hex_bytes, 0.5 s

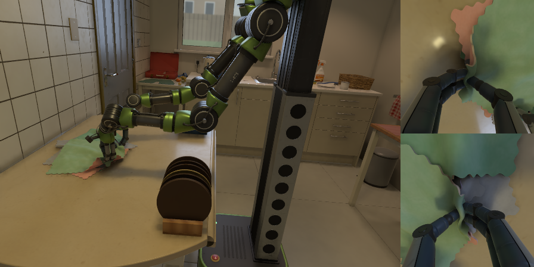R -381 542 1155, -7 100 -6, 74 9 66, 2, tips 0 -20 144, 12 0 145, -12 -2 145. L -375 514 961, -7 99 8, -68 -11 72, 0, tips 0 7 143, 12 -8 145, -12 -8 145. Base. Camera 1342, 2 36 93, 100 -6 0

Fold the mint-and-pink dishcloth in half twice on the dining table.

7F18097B8800800800FFF800800800800800800800800800800800800800800800FFF800800800800800800800800800800800800
